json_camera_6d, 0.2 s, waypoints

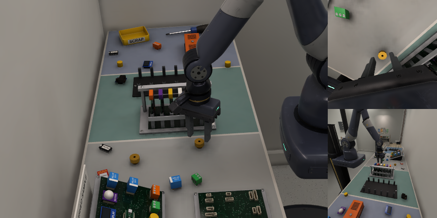R 98 71 1288, 6 81 58, -86 -25 44, 42. Base. Camera 865, -7 -81 -59
{"arm": {"position": [0.098, 0.071, 1.288], "rotation": [-0.506, 0.531, -0.680, -0.860, -0.252, 0.443], "gripper": 0.042}, "base": [0.000, 0.000, 0.000]}

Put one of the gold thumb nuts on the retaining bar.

{"arm": {"position": [0.099, 0.085, 1.299], "rotation": [-0.513, 0.529, -0.676, -0.856, -0.256, 0.449], "gripper": 0.042}, "base": [0.000, 0.000, 0.000]}
